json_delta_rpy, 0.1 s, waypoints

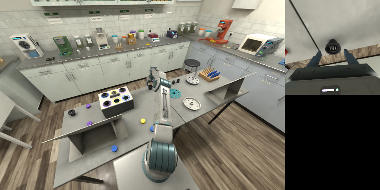R 749 -343 921, 25 -5 -97, 19 98 0, 76. Base. Camera -3 115 1624, 64 -30 -71, -42 -91 0

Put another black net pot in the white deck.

{"arm": {"position": {"x": 0.5, "y": 3.1, "z": -16.8}}}
